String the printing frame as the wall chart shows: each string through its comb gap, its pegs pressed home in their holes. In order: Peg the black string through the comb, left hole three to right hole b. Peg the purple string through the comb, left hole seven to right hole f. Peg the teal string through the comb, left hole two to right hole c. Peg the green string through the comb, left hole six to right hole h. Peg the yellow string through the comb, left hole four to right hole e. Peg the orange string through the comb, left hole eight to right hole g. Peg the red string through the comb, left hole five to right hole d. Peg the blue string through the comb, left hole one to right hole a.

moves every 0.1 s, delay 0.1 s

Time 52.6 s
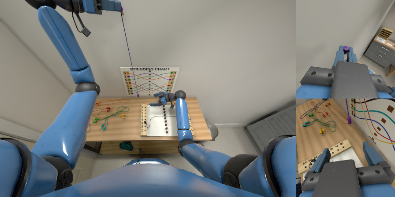C553 R509664370423558528534500594094e553650276 L472524382580520557558500418014e428589330

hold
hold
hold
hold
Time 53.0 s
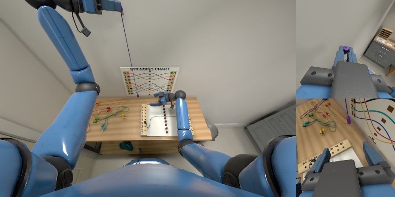C553 R509664370423558528534500594094e553650276 L472524382580520557558500418014e428589330

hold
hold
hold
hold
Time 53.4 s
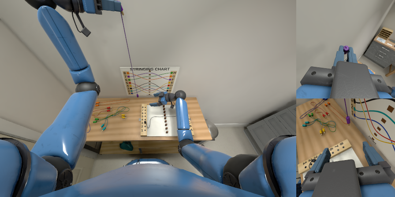C553 R509664370423558528534500594094e553650276 L472524382580520557558500418014e428589330

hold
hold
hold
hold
